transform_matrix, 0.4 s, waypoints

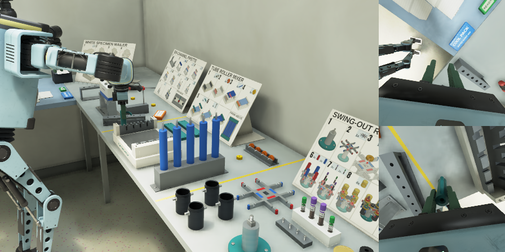R 374 -357 882, 0 0 -100, -61 -80 0, 26. L 418 267 993, -1 1 -100, 100 1 -1, 30. Base. Camera -666 -1689 1508, 69 61 -38, 66 -75 0
right matrix: 0.795 -0.606 -0.002 0.374 -0.606 -0.795 -0.004 -0.357 0.001 0.005 -1.000 0.882; gripper: 0.026
left matrix: -0.014 1.000 -0.012 0.418 1.000 0.014 0.008 0.267 0.008 -0.012 -1.000 0.993; gripper: 0.030
base: 0.000 0.000 0.000

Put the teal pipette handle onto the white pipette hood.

right matrix: 0.811 -0.585 -0.001 0.371 -0.585 -0.811 -0.004 -0.337 0.002 0.004 -1.000 0.915; gripper: 0.000
